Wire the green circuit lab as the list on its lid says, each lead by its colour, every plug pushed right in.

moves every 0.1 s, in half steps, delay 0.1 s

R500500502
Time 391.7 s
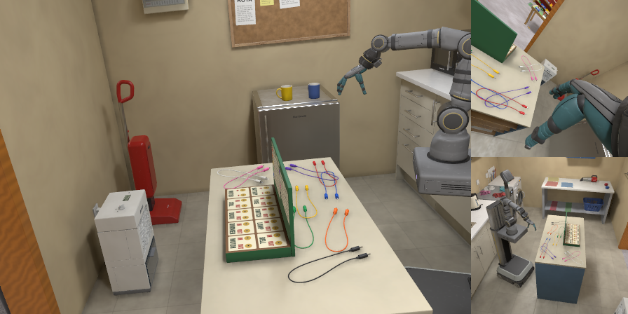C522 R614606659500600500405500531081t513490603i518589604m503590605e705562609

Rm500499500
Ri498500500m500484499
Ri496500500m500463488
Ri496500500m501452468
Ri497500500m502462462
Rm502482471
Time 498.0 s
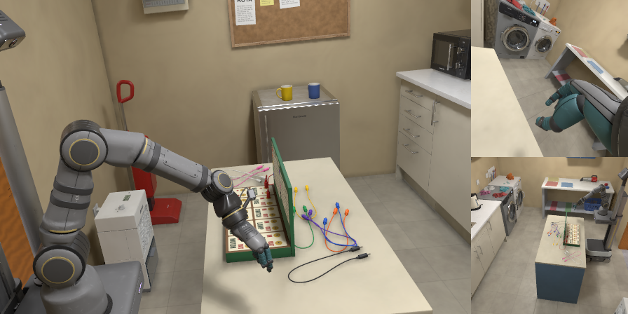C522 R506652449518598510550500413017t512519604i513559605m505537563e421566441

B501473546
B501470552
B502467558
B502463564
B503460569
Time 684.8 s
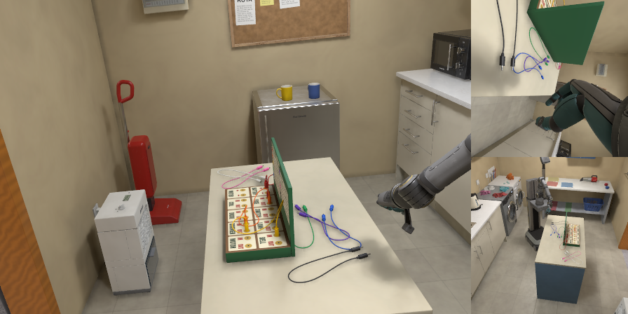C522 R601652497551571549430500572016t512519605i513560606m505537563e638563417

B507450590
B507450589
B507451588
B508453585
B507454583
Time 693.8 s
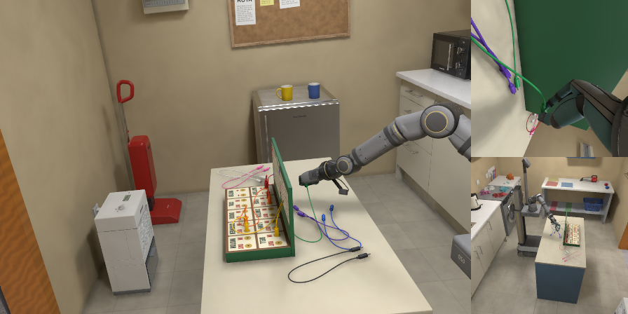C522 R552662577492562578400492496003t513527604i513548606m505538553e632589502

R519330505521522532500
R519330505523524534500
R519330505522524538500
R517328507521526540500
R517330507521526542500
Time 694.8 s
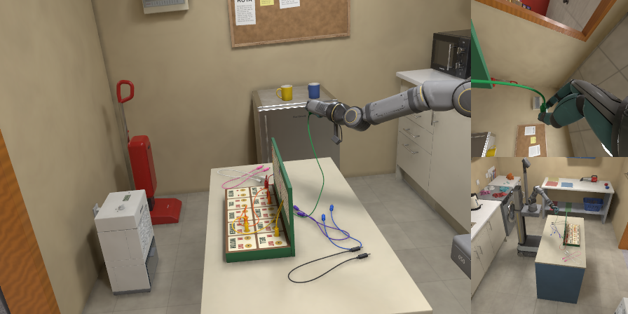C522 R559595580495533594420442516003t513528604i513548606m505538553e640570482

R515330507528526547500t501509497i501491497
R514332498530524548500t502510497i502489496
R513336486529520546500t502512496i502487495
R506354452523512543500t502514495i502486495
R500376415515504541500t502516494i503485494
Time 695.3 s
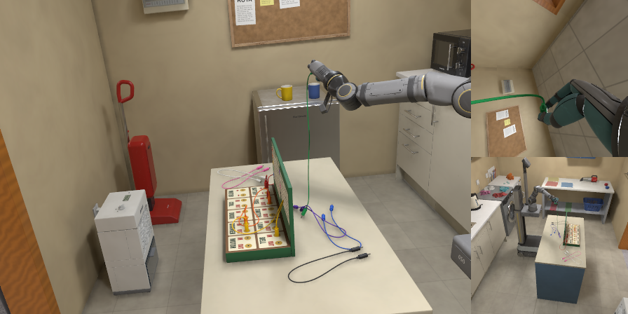C522 R562565581504517599442420516003t513527605i513548606m505538553e638571482

R491414375503494539500t502517493i503484493
R485448349494486537500t502517494i503483493
R482474335486478536500t501512496i501488495
R480488330479470537500t501513496i502487495
R480496330475462538500t502515495i503485494
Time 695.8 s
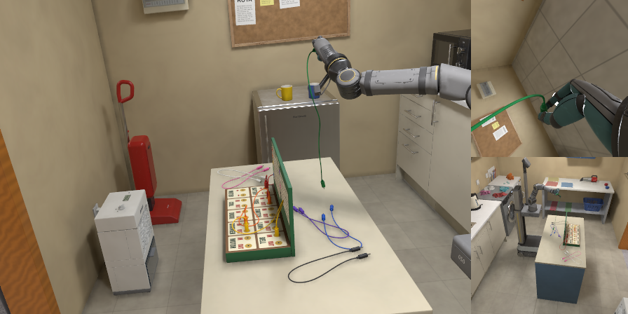C522 R561545558498513599468406511002t513528604i513548606m505538553e642567473

R482498331473456540500t502517494i503483493
R482498331469450541500
R484498333466444543500
R484498333462436542500
R484498335458432542500
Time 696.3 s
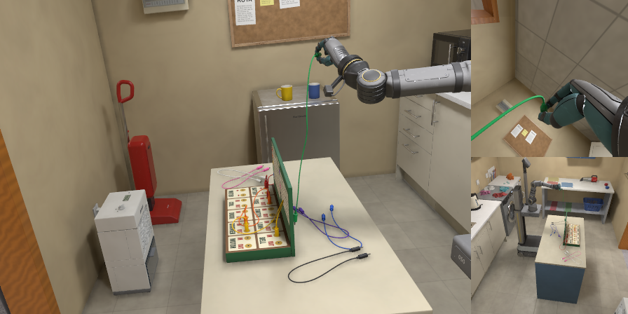C522 R556545525464525590489403523002t513528604i513548606m505538553e655562462

R483498337455428539500
R483500341453426537500
R482500343453422535500
R480500342452422530500
R479500340453422526500
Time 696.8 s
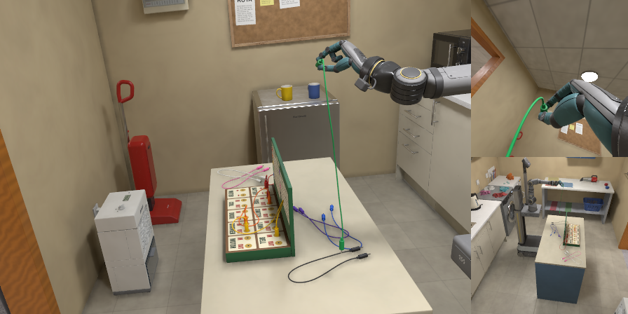C522 R551545493421530554498412547002t513528604i514548606m505538553e668561457

R479502340456422521500
R477502340460426518500
R476502342465428514500t502515495i502485494
R474502343472436511500t503517494i503484493
R475502352478442508500
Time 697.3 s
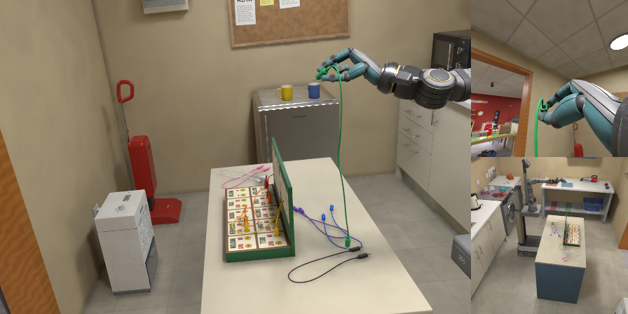C522 R546545460403524500481427565002t513528604i513548606m505538553e674561456

R479502377485456506500t502514495i502486495
R485502410491468505500t503516494i501484494
R491500448t502514495i500486495
R494498475498490502500t502509497i501490497
R497498491t502507498i501492497
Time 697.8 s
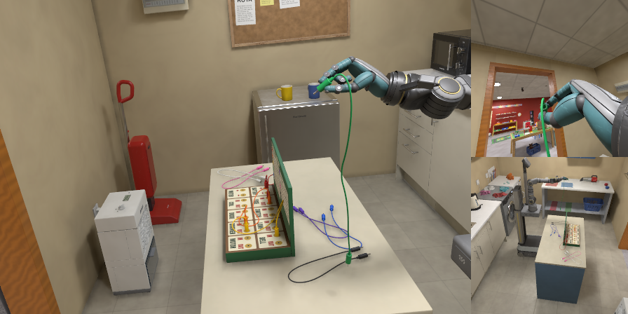C522 R543545437406519471466432565002t513528604i514548606m505538553e670561457

hold
hold
Rt501508498
hold
hold
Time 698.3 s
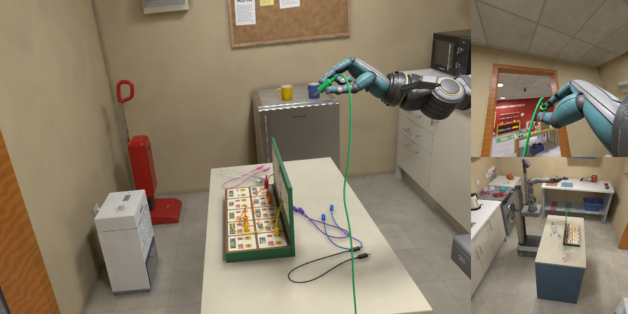C522 R542545435407518468464433565003t514527604i514548606m505538553e670561457

R499500504
hold
hold
R497500504
hold
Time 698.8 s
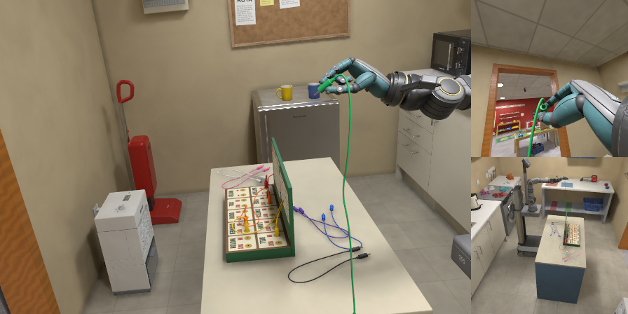C522 R543545435407518468464433565003t514527604i514548606m505538553e670561457

hold
hold
hold
hold
hold
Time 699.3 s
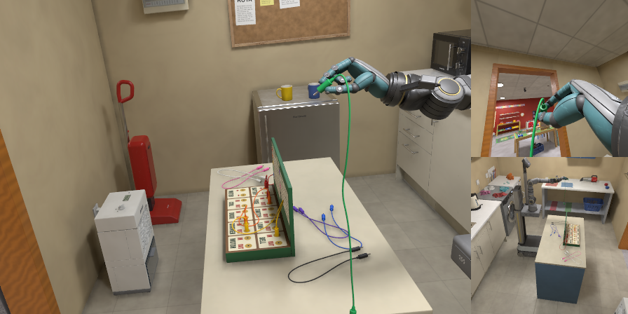C522 R542545435407518468464433565003t514527604i514548606m505538553e670561457

hold
B500501498
B500504493
B499508486
B499512479
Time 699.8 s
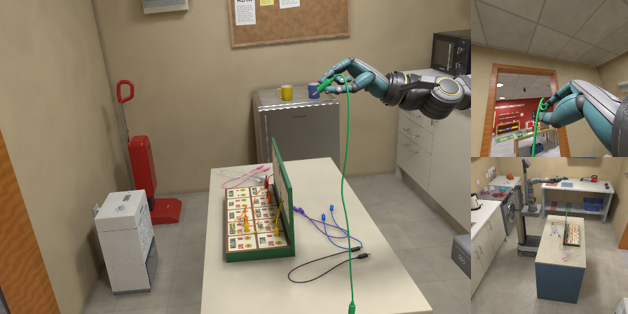C522 R542545435407518468465433565003t514527604i514548606m505538553e670561456

Rt500509497m500500501 B498516472
B499520465
B498524458
B498528452
B498532446
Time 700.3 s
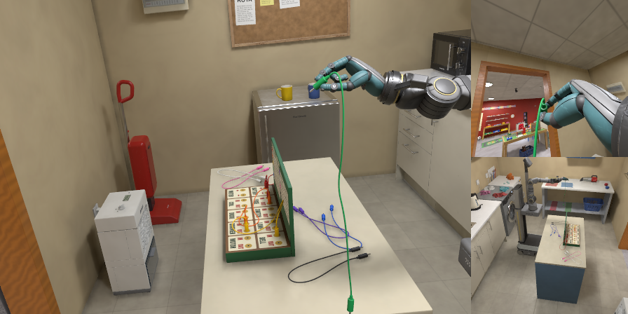C522 R541545442404518478472433568003t513528604i514548606m505538554e670561449

B499535440
B499537435
B498539430
B498542426
B498545422
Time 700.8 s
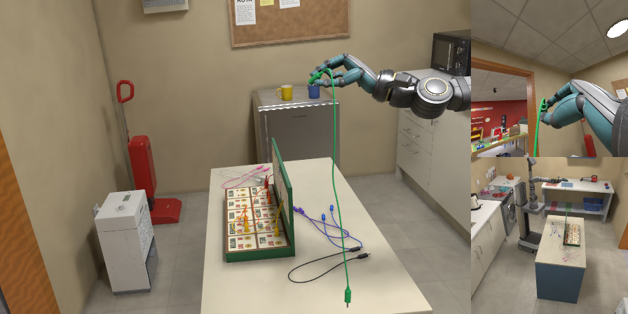C522 R542545454402518500487433573003t513528604i514548606m505538554e669561433

B499547419
B499549415
B499550413
B499551411
B499551411
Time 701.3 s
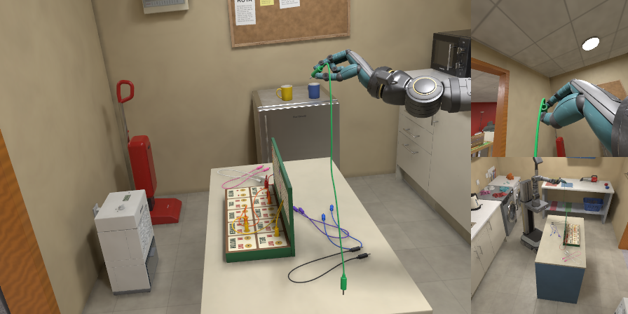C522 R546545471406518528509433573003t513528604i514548606m505538554e662561414

B499551410
B499551410
B499552410
B499551411
B499550413
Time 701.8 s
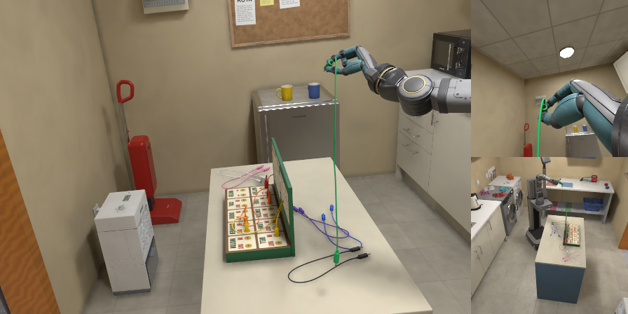C522 R556545486419518556531433567003t513528604i514548606m505538554e649561396

B499549415
B498547418
B498545421
B498543425
B499541429
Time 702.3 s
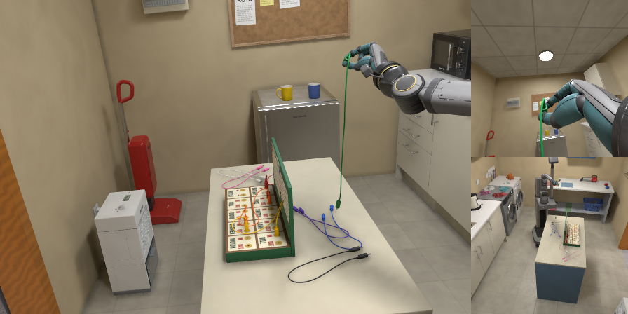C522 R570545497440518578550432554003t513528604i514548606m505538554e631561384

B499538433
B499535438
B498532444
B498528451
B498525457
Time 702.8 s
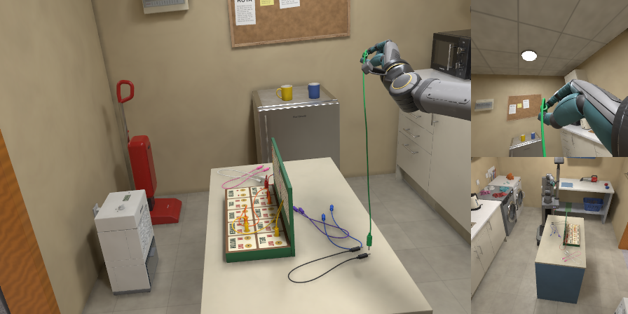C522 R582545503459518589561433542003t513528604i514548606m505538554e616561378

B499521463
B499517469
B499513476
B499510484
B499506491
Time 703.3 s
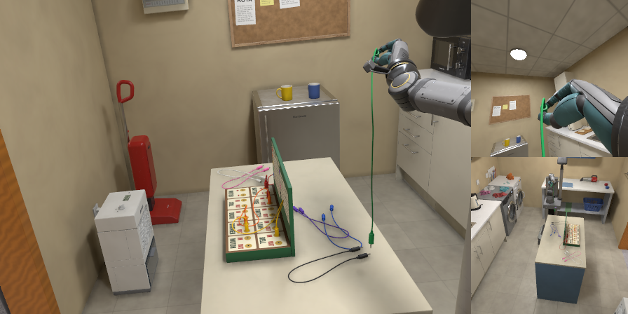C522 R589545505471518594566433534003t513528604i514548606m505538554e607561377

B500503497
B500506500
B500513500
B500522500
B500530500
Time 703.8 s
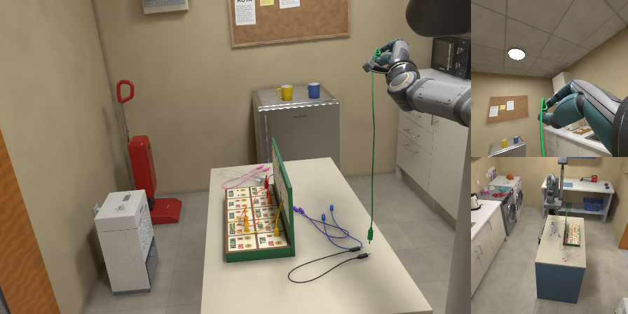C522 R589545505472518594566433532003t513528604i514548606m505538554e603561377

B500538500
B500545500
B500551500
B500556500
B500562500
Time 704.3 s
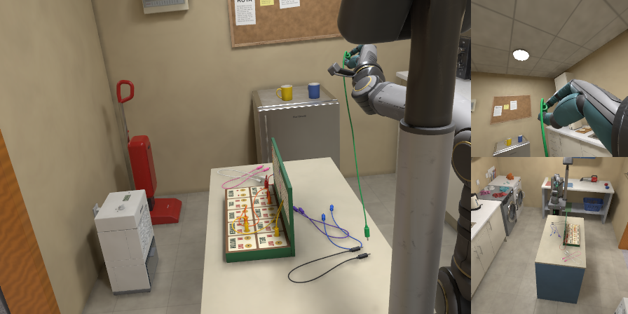C522 R568545505472518594566433533003t513528604i514548606m505538554e583561376

B500567500
Rt500507498i501490497 B500570500
B500573500
B500575500
B500577500
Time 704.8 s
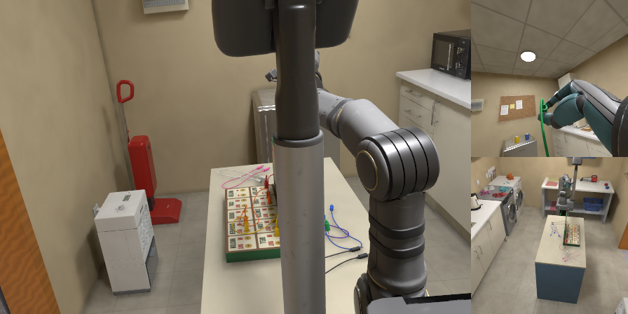C522 R534545504472518594566433532003t513527604i513548606m505538554e549561376

B500576500
B500576500
B500574500
B500572500
B500569500
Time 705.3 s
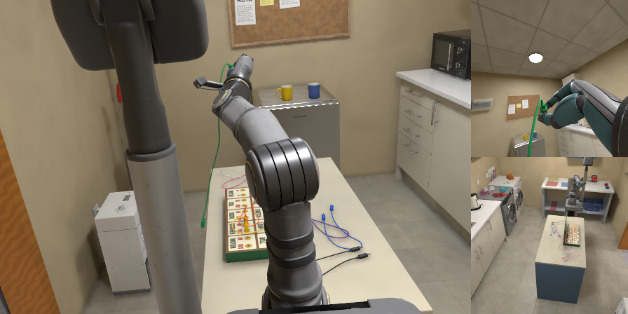C522 R499545504472518594566433532003t513527604i513547606m505538554e510561376

B500565500
B500561500
B500555500
B500549500
B500542500
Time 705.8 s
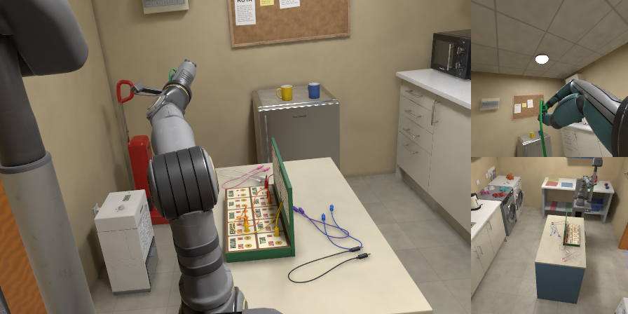C522 R462545504472518594566432532003t513527604i513547606m505538554e478561375

B500535500
B500527500
B500519500
B500511500
B500505499
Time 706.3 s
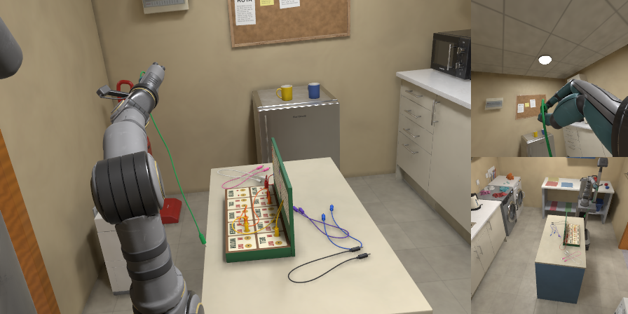C522 R446545503472518594566432532003t513527604i513547606m505538554e461561375

B500504495
B500507489
B500512481
B501517474
B501522466
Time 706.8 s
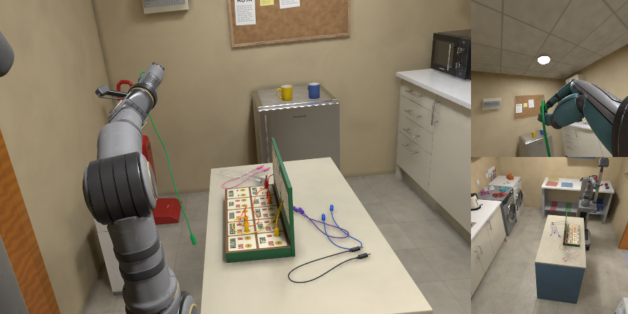C522 R446545504475518595567433531003t513527604i513547606m505538554e458561375

B502527460
B502531453
B502535447
B503539441
B503542436
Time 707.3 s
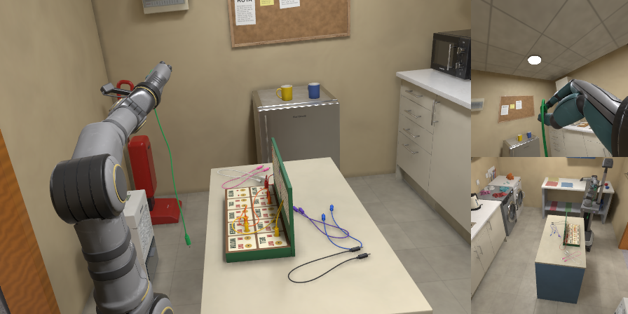C522 R453545506489518598571433520003t513527604i513547606m505538554e445561377

B504545431
B504548426
B505551422
B505553419
B506555416
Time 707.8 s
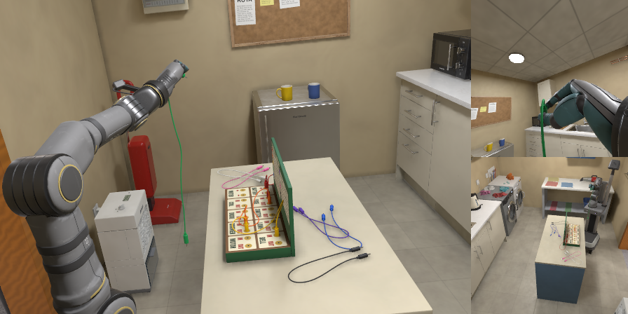C522 R464545507511518598574433504003t513527604i513547606m505538554e426561384

B506557413
B506558411
B506559410
B506559410
B506559410
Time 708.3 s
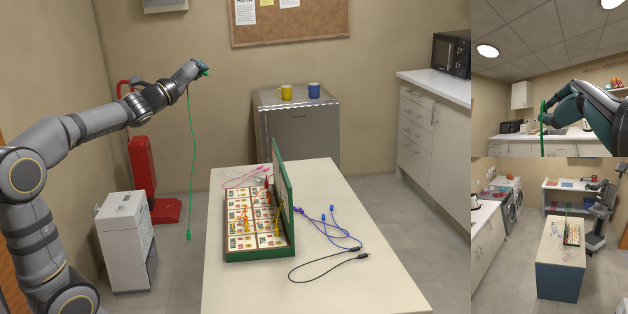C522 R478545505540518590571433482003t513527604i513547606m505538554e405561400

B506558411
B506557412
B506556414
B505555417
B505553420
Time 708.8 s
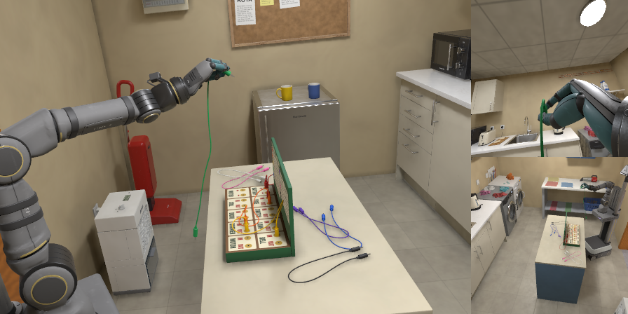C522 R494545498568518571561433458003t513527604i513547606m505538554e390561421

B505550423
B504547427
B504544432
B503541437
B503538442
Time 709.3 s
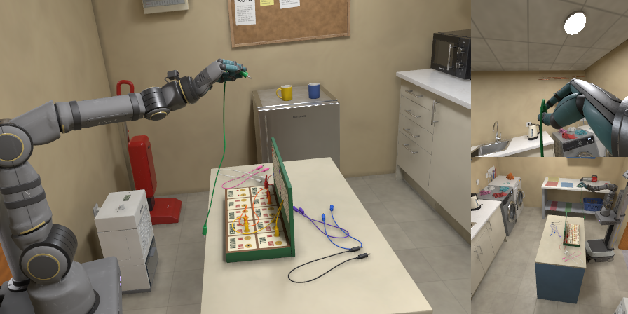C522 R503545489585518550548433444003t513527604i513547606m505538554e383561442

B502534448
B502530455
B502525461
B501521468
B501516475
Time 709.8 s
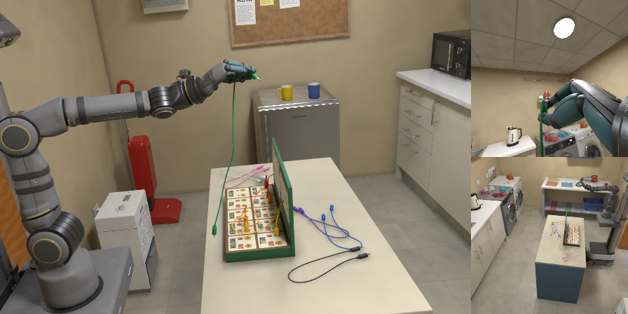C522 R508545481592518534537433436003t513527604i513547606m505538554e381561457

B500512483
B500507490
hold
hold
hold
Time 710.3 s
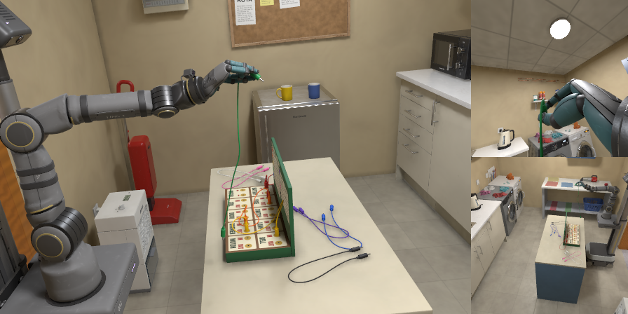C522 R509545479594518529533433434003t513527604i513547606m505538554e381561462

hold
hold
hold
hold
R500516500500498500500
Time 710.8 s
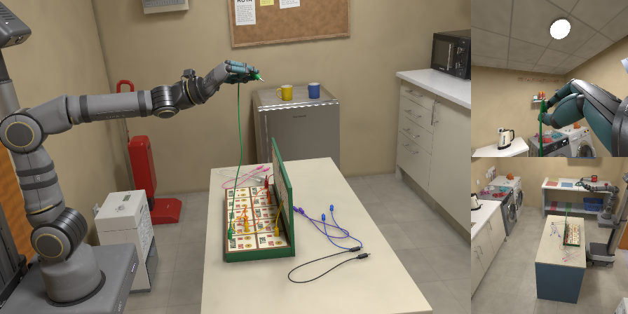C522 R509545479594518529533433434003t513527604i513547606m505538554e381561461

R497538504502494502500
R496578510503488505500
R494616513505482505500
R493646515507478507500
R495662517508474512500
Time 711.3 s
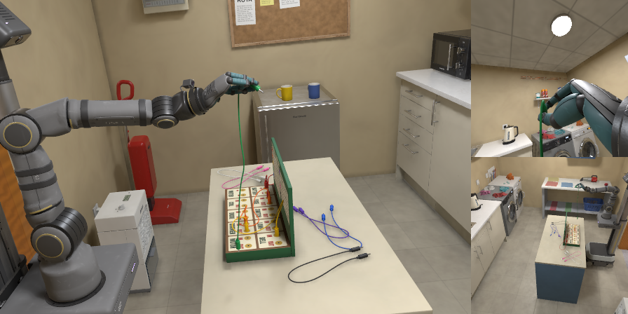C522 R509552480593519532536433435003t513527604i513547606m505538554e380561461

R495668517510474514500t501510497i502490496
R495670517513474518500t501511497i502488496m500500499
R494666521515480521500t501513496i502487495
R493660527516486525500t502511497i502489496
R491652539517492529500t501508498i501492497
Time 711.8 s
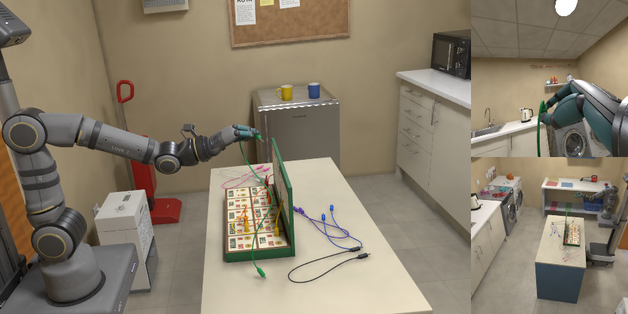C522 R507586484584524549553442438003t513527604i513547606m505538553e385561460

R487644553518498536500
R484636568518502540500
R483630578515504545500
R483628588510504548500
R482626592505500552500
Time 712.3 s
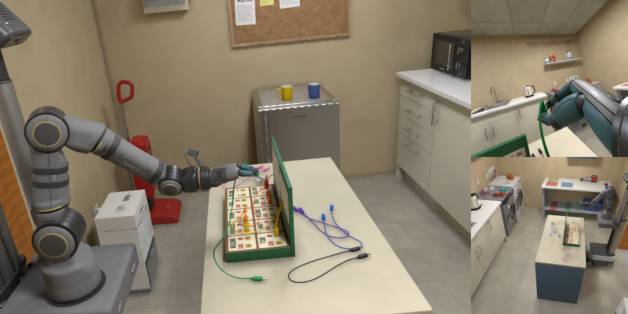C522 R505614495576535554565463433004t513527604i513547606m505538553e395562462

R482628594499498553500
R481632596495494554500
R481636596493490552500t501510497i502490496
R482638592492490547500t501512497i502489496
R484632579493490539500t501514496i502487495
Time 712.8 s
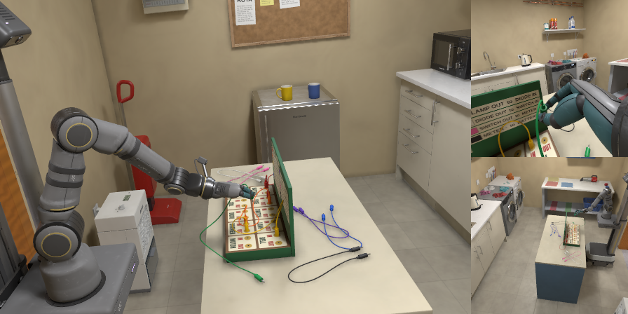C522 R501640513559559555574487434004t513526604i513547606m505538553e408565467

R488622559493492529500t501515495i502486494
R494590535497496520500t502516494i503484493
R497556516498498510500t502515495i503486494
R499526504t502510497i502491497
R500512500t502508498i501492498
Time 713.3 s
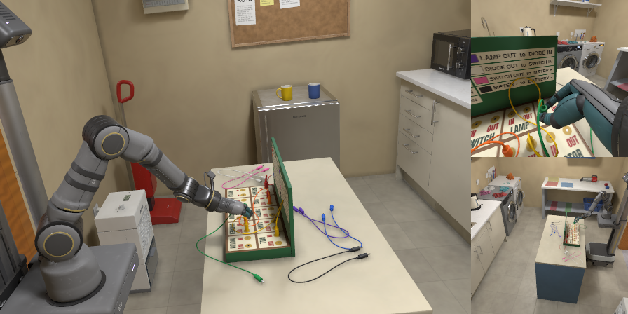C522 R498662525544571555578500438003t512527604i514547605m505538553e421573474

hold
R500502498i500491497
Rt501508498m500500501
hold
hold
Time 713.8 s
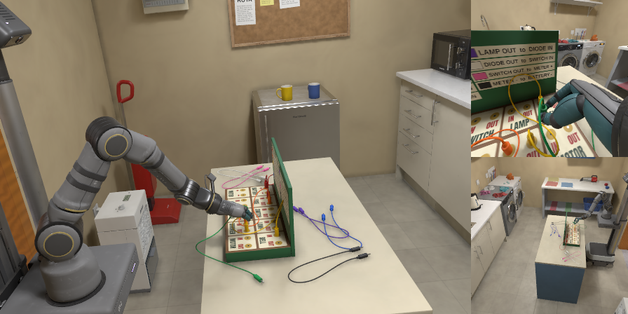C522 R498664525544571555578500438003t513527604i513547606m505538553e422574474

hold
R500510490
R501520482498500500500
R500530476
R502530476
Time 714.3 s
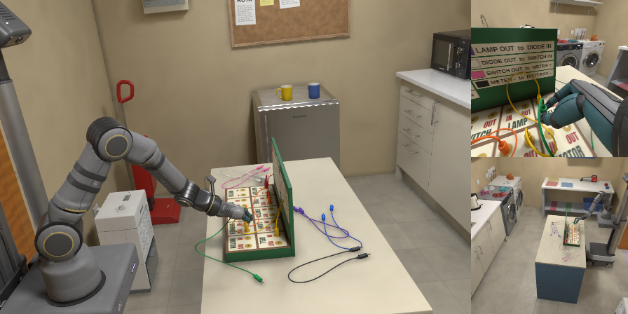C522 R498666524544571555578500438004t513527605i513547606m505538554e422575474

R501522482
hold
R501504494
hold
hold
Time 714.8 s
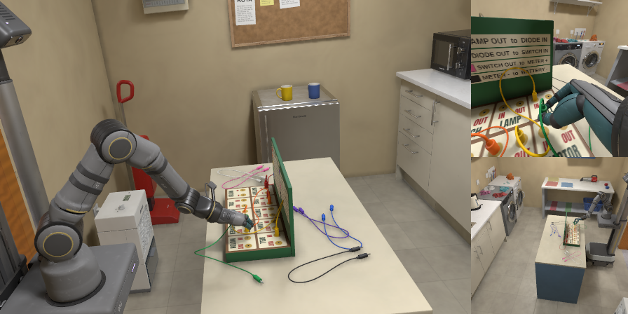C522 R498669521544571554578499438004t513527605i513547606m505538554e424576474

R500500498
hold
hold
hold
R487506514498500502500
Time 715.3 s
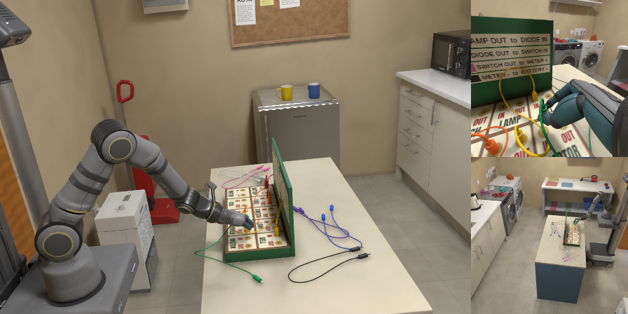C522 R498669521544571554578499438004t513527605i513547606m505538554e424576474

R477512527497500504500
R475522528497500506500
R483528517497500504500
R493526507
R500520500
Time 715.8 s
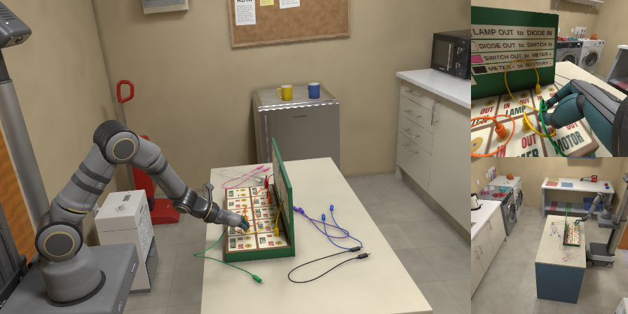C522 R495673525542573553578500438004t513527605i513547606m505538554e425577476

R500512500
R500506498
R503502492
R507500485
R510500477
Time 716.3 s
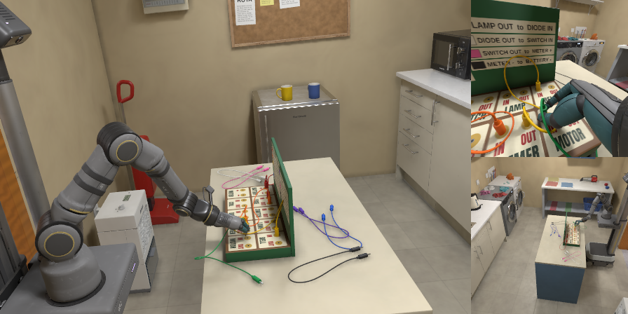C522 R495675525542573553578500438004t513527605i513547606m505538554e426579477

R510500475
R511500473
R510500475
R512498476
R513498474
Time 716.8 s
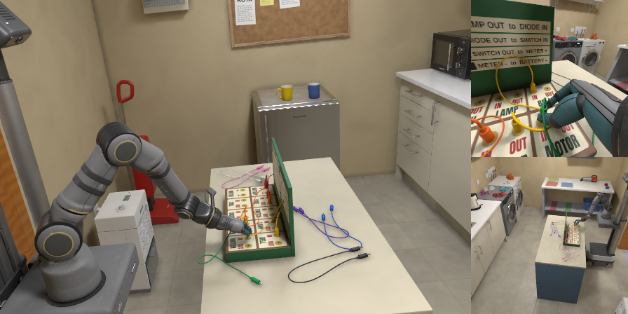C522 R497675520542573553578500438004t514526605i513547606m505538554e427578475

R513500474
R510500475
R510500475
R510500475
hold
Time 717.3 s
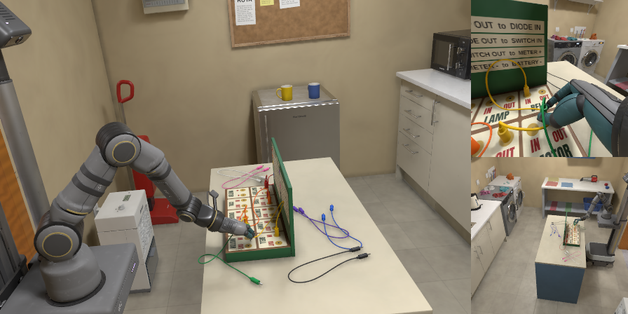C522 R499675516542574553578500438004t514526605i513547606m505538554e427578473

R504498489
R501486496
R499474504
R497468518
R495468532
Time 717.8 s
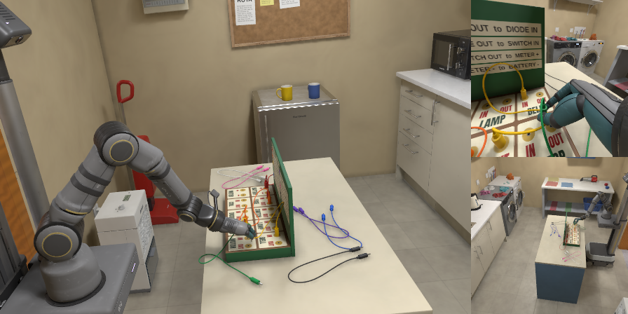C522 R500673514542574553578500438004t514526605i513547606m505538554e426577472

R493478539
R493484539
R493492527
hold
R499498506
